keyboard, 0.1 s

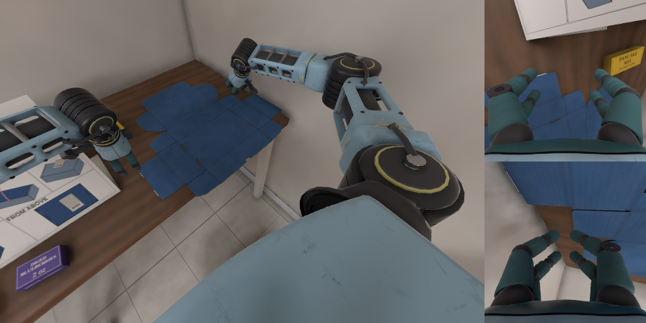R -19 451 689, -13 82 56, -78 25 -56, 13, tips 19 -15 131, 19 14 131, -19 14 131, -19 -14 131. L -343 424 310, -30 92 25, -54 -38 75, 79, tips 19 48 131, 19 -48 131, -19 -48 131, -19 48 131. Base. Head -39 55. Camera 1293, 0 83 57, 100 0 0

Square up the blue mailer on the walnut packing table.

R> d2 f4 w4 L> a5 f9 w18 i2 q1
